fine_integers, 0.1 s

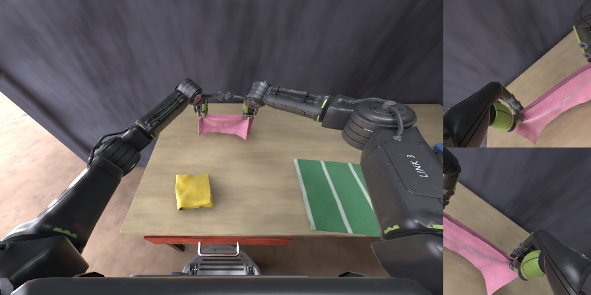R 685 -116 926, 13 -1 -99, 99 -6 13, 2, tips 15 35 124, 22 53 126, 2 51 127, -13 47 122, -27 49 109. L 697 82 926, 13 0 -99, -99 8 -13, 1, tips 15 -35 125, 20 -52 126, 8 -52 126, -13 -47 122, -28 -49 109. Base. Head 0 49. Camera 103 0 1357, 66 0 -75, 0 -100 0
68528,-11629,92586,22122,20870,1437,188,1528,3477,12435,2173,5277,12640,200,5055,12677,-1255,4725,12194,-2709,4860,10924,69671,8213,92646,-20725,22368,-1348,148,1543,-3541,12476,2042,-5220,12606,760,-5158,12599,-1271,-4730,12192,-2795,-4930,10944,0,0,0,-2,8497

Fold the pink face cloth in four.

67667,-13394,93308,21419,20583,2272,0,1938,7046,10738,1804,2926,11494,539,3818,11998,-1242,4742,12166,-2701,4856,10924,68545,6793,93360,-20433,21677,-2278,0,1955,-7159,10723,1930,-3062,11568,487,-4095,12057,-1266,-4705,12180,-2756,-4990,10941,-3,2,0,-2,8495
